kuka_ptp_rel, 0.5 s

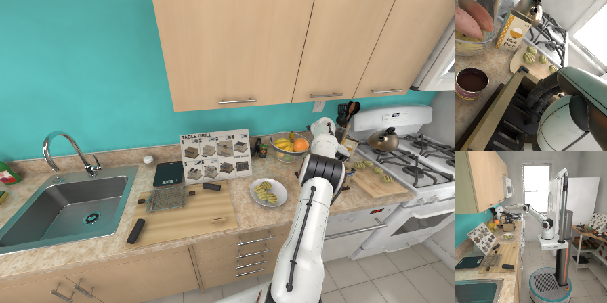R joints 44 55 47 -53 70 45, 579 -636 129, -2 1 -100, -11 -99 -1, 54, tips 21 30 176, 33 105 178, 9 105 178, -14 61 80, -31 59 73. Torso joints 587. Base. Camera 27 128 760, 78 -23 -58, -29 -96 0

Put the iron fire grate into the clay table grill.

PTP_REL {A1 -0.03, A2 0.65, A3 1.45, A4 -0.05, A5 -2.10, A6 2.11}
GRIP(39.3)
